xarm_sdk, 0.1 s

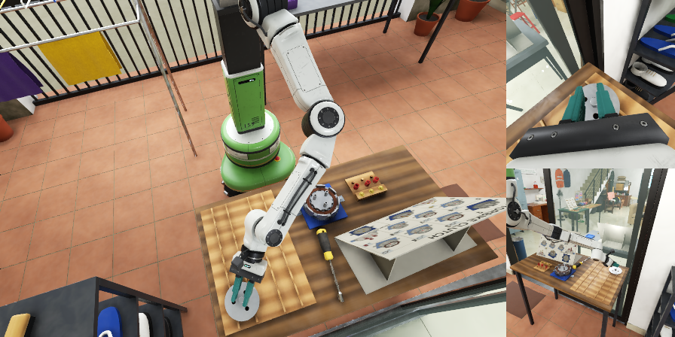R 951 -287 72, 66 -50 -56, -60 -80 0, 24. Base. Camera 1072 -222 884, -55 10 -83, 28 96 -7
arm.set_servo_cartesian([951.5, -287.1, 71.7, 179.5, -56.2, -36.5])
arm.set_gripper_position(221)
base.move(0.0, 0.0, 0.0)

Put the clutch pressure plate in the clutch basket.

arm.set_servo_cartesian([951.4, -288.1, 55.3, 179.6, -56.1, -36.5])
arm.set_gripper_position(257)
base.move(0.0, -0.1, 0.0)
